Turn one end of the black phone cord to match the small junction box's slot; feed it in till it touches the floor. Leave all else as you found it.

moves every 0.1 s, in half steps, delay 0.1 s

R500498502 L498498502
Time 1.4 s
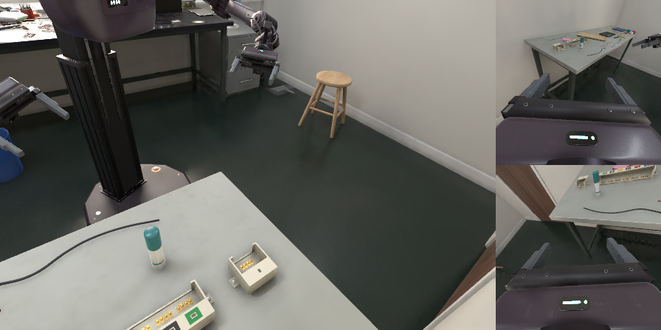C540 R398593376584548474458526413110e340487380 L509584450474523406403497526110e481557577

B503499503
R498500502 B512497510
B523494520
B534491528
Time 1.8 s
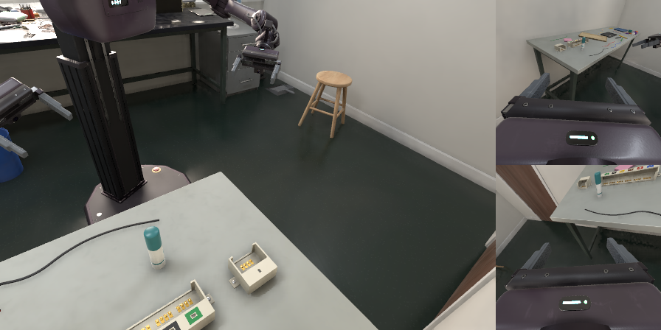C540 R405592373584548476461525412110e347487375 L513583451477523405403498523110e482557577

B543488535
B549487541
B552487544
B552487543
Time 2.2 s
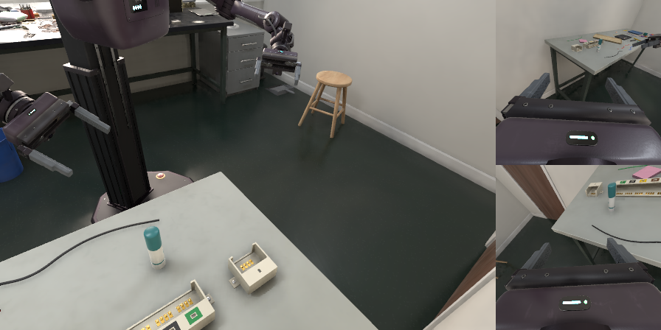C540 R436593361586548487472526408110e378487356 L535584451489523403401497511110e488557573

B548488541
L496498505 B543489537
B535491530
B525493521
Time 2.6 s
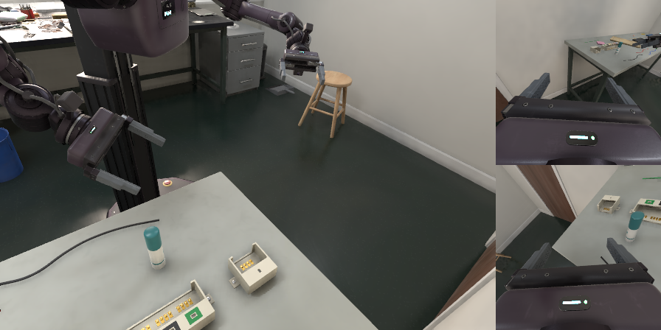C540 R466593354587549497482526405110e408487343 L553584455500523403400497500110e492557570

B514496512
hold
hold
hold
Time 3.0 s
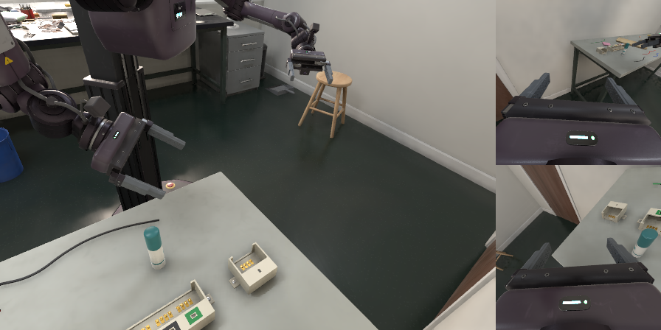C540 R470593353587548498484526405110e414487340 L556584456502523403400497498110e493557570

hold
hold
hold
hold
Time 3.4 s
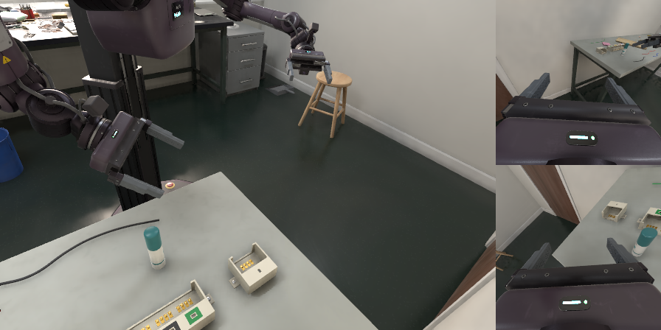C540 R471593353587549499484526405110e414487340 L557584456502523403400497498110e493557570

hold
hold
hold
hold
R499500502e500502496 Le502498496
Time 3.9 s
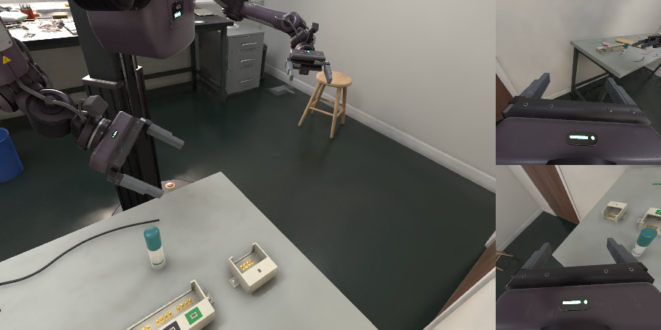C540 R471593353587548498484526405110e414487340 L556584456502523403400497497110e493557570

Re497504492 L497500501e502492496
Re497504489 Le500486496
Re497504485 Le501482494
Re498506483 L499500502e502478492
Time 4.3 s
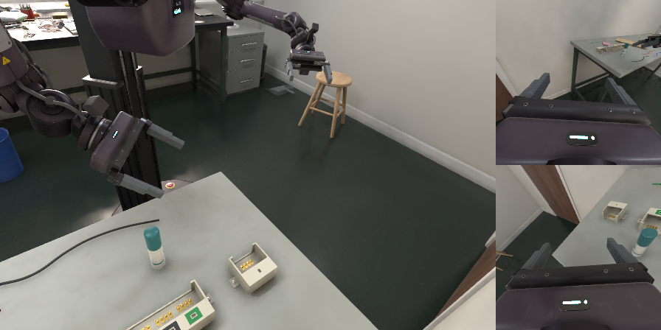C540 R471593353587548499484526405110e413487338 L556584456502523403400497498110e493554569

Re498506483 Le502476492
Re498506483 Le503474490
Re499506484 Le501474489
Re500506487 Le501474489
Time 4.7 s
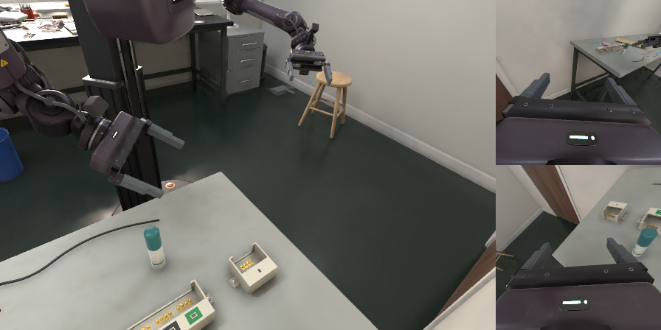C540 R471593353588548499484526405110e413489334 L556584456502523403400497498110e493548567

Re501504489 Le503474490
Re503504490 Le503474490
Re502502492 Le503478490
Re503502495 L497498501e503482490
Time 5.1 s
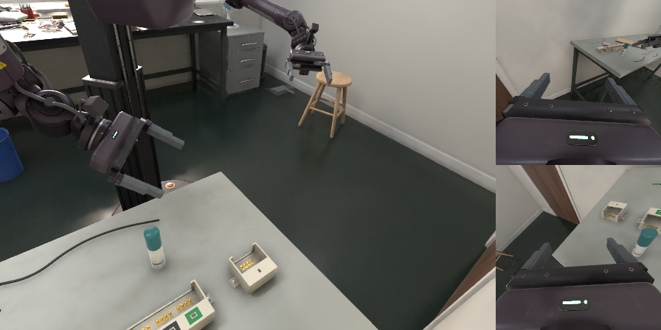C540 R471593353588548499484526405110e413490332 L556584456502523403400497498110e494543565

Re502500496 Le502486492
hold
R499496502 L498498504
R499496502
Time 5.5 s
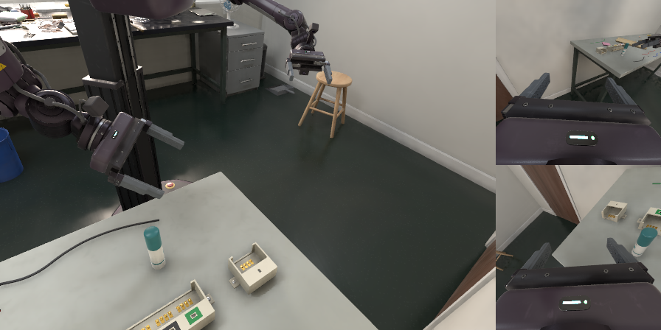C540 R470593353587549499484526405110e414490332 L556584456502523403400497498110e494541564

hold
hold
R491500495495494506500
R483502489491488513478
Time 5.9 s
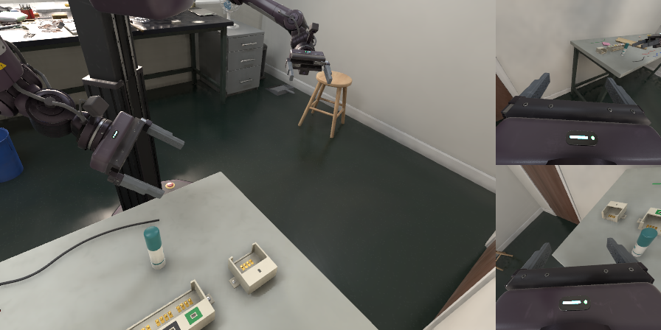C540 R470593353587549499485525404110e413488332 L556584456502523403400497498110e494541565

R477506484487482520500
R473512482483476525460
R471518483481472528460
R471526483480468530460
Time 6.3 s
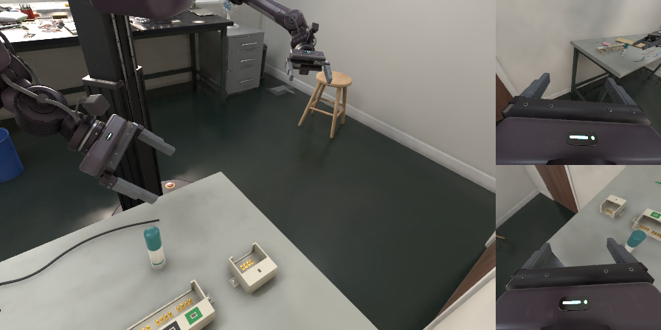C540 R465595349578563505497512401100e414477335 L556584456502523403400497498110e494541565

R469534482482466531460
R468542483484466530460
R473552486487468525462
R477556488490474520500
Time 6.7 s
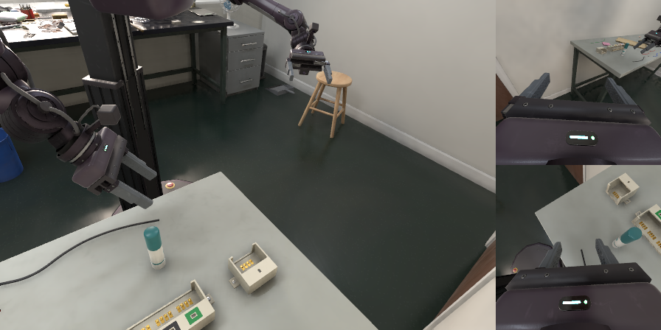C540 R459604345559579514521501402052e416474335 L556584456502523403400497497110e494541565

R484550492494484511500
R489536494
R494518499
hold
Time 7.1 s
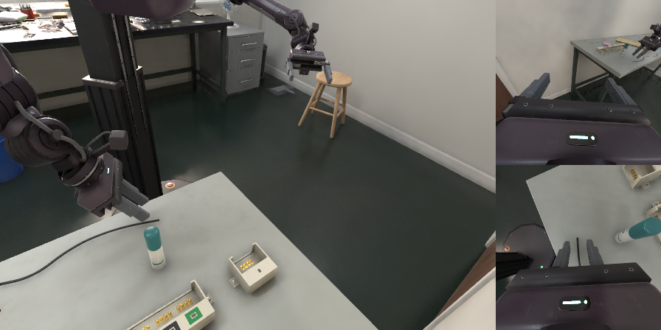C540 R456614343552584517531500405032e416480333 L556584456502523403400497498110e494541565

hold
hold
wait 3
R498496504
hold
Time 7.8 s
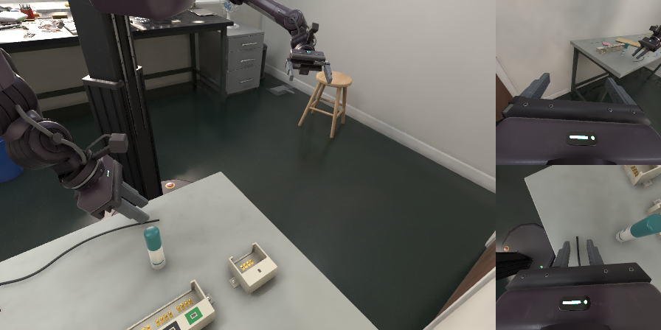C540 R456614343552584516531500405032e416480333 L556584456502523403400497498110e494541565

hold
hold
R496508503500502500484
R496518503
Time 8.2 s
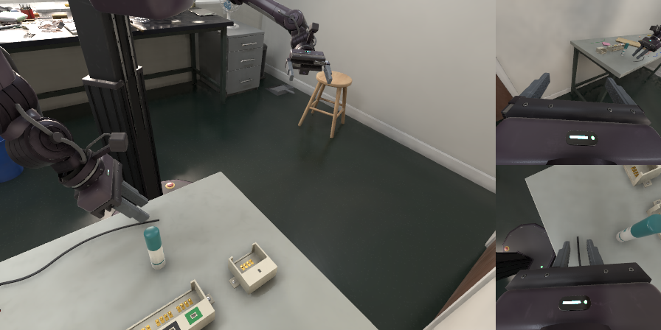C540 R456615343552584516530500405032e416481333 L556584456502523403400497498110e494541565

R496524503
R498526504500502500500
R498522504
R498516504
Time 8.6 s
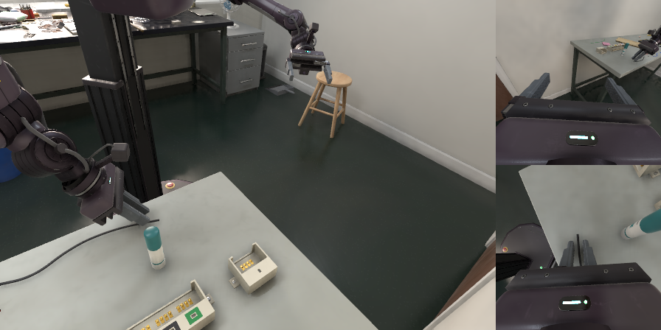C540 R456620344552584516529500404016e416487331 L556584456502523403400497498110e494541565

R497510501
R497506501500500500484
hold
hold
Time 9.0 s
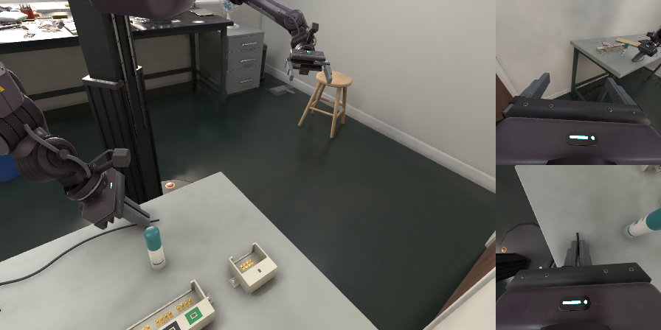C540 R456622344553584516529500404004e417488331 L556584456502523403400497498110e494541565

hold
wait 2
R505480507
R514460516
R529442526506506501500
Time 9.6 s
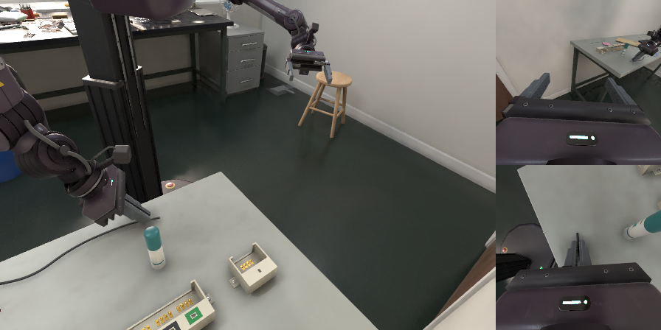C540 R457618345552584516529500404004e417484332 L556584456502523403400497498110e494541565

R542432536515518501500
R556428540529534504500
R564432542543550509500
R566440537551558511500
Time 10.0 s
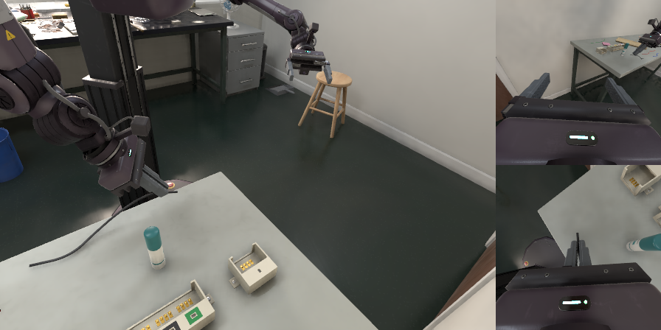C540 R469603353554582520504522402004e415472336 L556584456502523403400497498110e494541565

R563450526553560512500
R560460515553560514500
R556468509553558514500
R552474500553558516500
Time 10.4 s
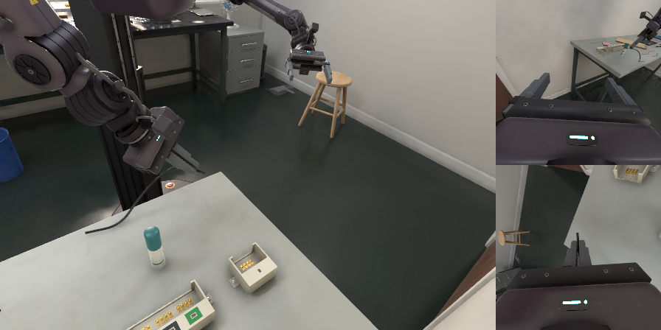C540 R483594357556578528459555427004e412470338 L556584456502523403400497498110e494541565

R549478492553558519500
R547480484555556520500
R543484477554556521500
R541490469555556524500
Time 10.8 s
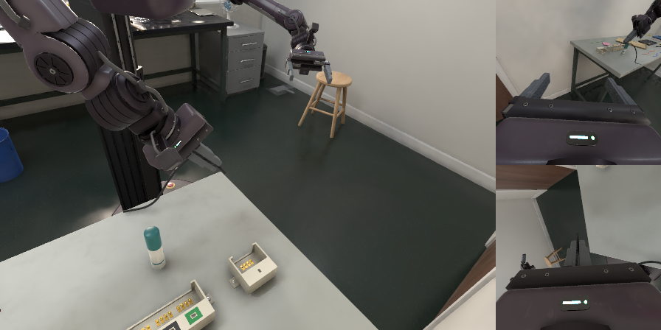C540 R494590354558574534428566478004e411475336 L556584456502523403400497498110e494541565

R540494462555554524500
R537498454555554524500
R535502446556554527500
R534510434555552529500
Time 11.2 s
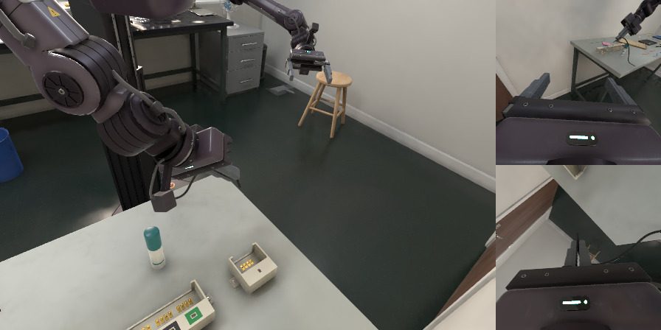C540 R502590343559569541420547536004e412483333 L556584456502523403400497498110e494541565

R534518425555550529500
R532528417551546529500
R529538414545542526500
R524544424531530518500
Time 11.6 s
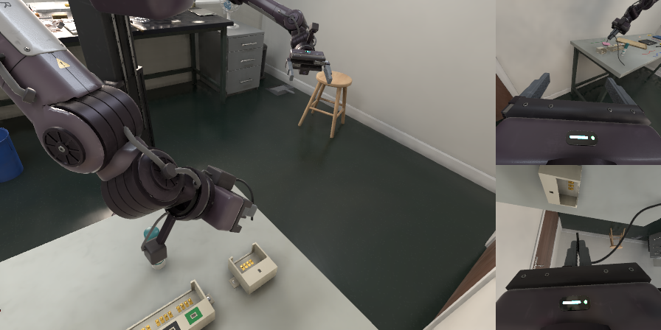C540 R510596325560565547434509574004e418498330 L556584456502523403400497497110e494541565

R519544438515514510500
R513536457504506505500
R508528475
R501514489
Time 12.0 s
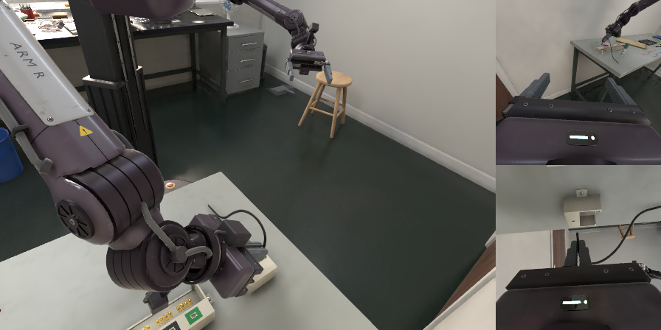C540 R514605314561564547439500579004e426511330 L556584456502523403400497497110e494541565

hold
R497498501
hold
hold
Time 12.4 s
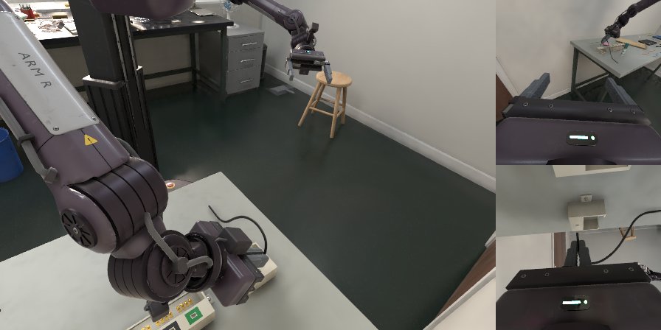C540 R514606314561564547439500579004e427511330 L556584456502523403400497498110e494541565

R498504504
R496510503
R496512503
R497512501
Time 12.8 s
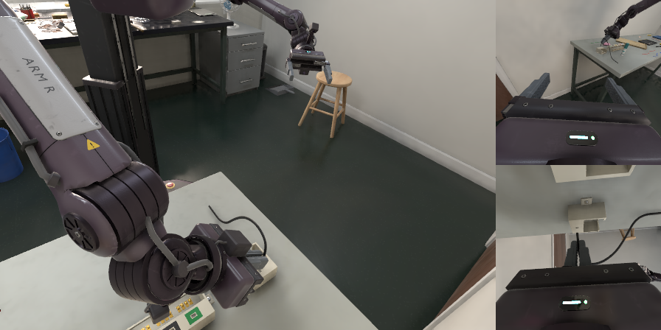C540 R513608314561564547439500579004e427513330 L556584456502523403400497498110e494541565

R498510504
R497506501
R497504501
R498506504
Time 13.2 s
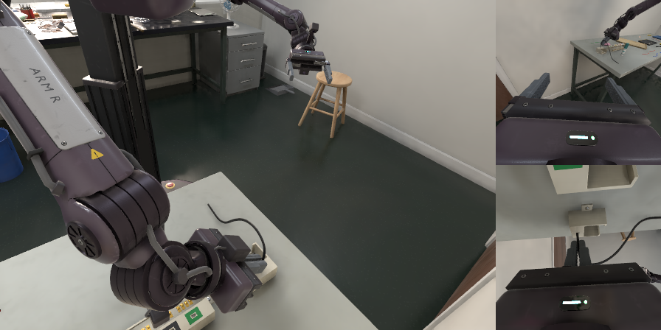C540 R513610313561564547439500579004e428514330 L556584456502523403400497498110e494541565

R498504504
hold
hold
hold
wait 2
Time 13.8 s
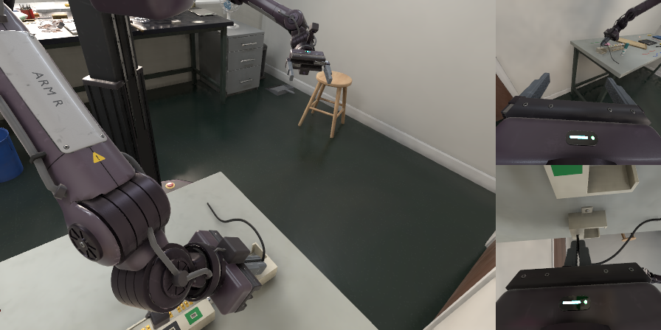C540 R513611314561564547439500579004e428515330 L556584456502523403400497498110e494541565

R496496503
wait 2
R498498504
hold
R498498504498500504500
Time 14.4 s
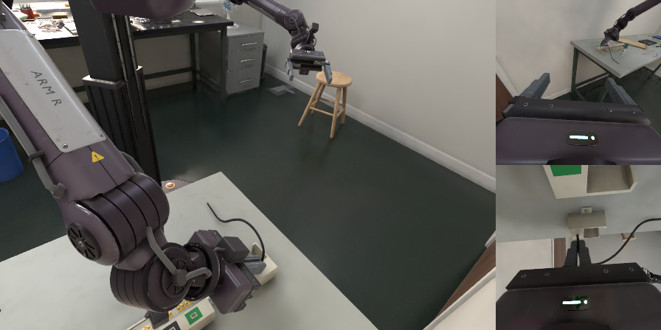C540 R513611314561564547439500579004e428515330 L556584456502523403400497498110e494541565

R498498504493500510500
R499500502486500518500
R497500501481500524500
R496498503476500528500
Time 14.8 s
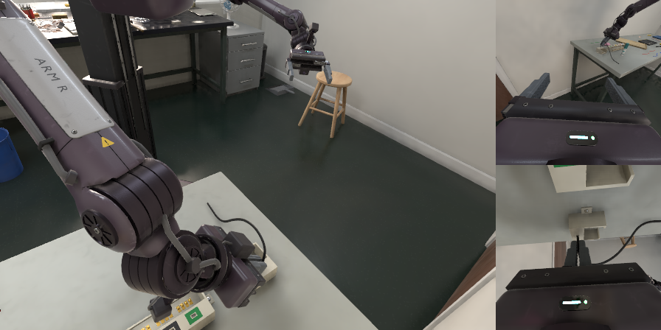C540 R513611314552575540439500579004e429512330 L556584456502523403400497498110e494541565

R495498502477500531500e519486499
R495498502477500531500
R497498501475500530500
R497500501474500532500
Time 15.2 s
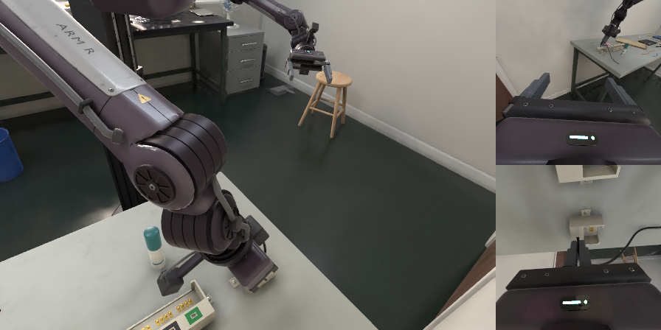C540 R513611313533591525439500579004e432510329 L556584456502523403400497498110e494540565

R497498501477500531500
R496498503479500527500
R496498503484500521500
R497500501491500513500
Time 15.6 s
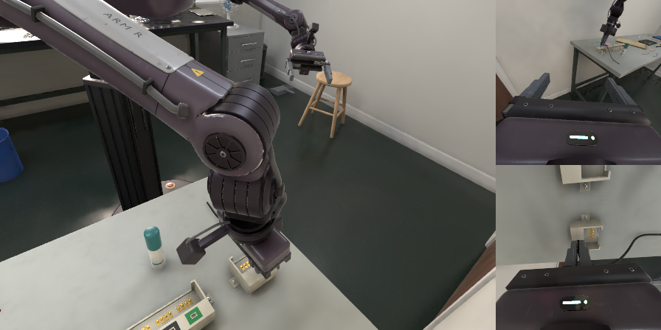C540 R513611313514599510439500579004e439512330 L556584456502523403400497498110e494540565

R496506500
R496510500
R496510500
R496508500
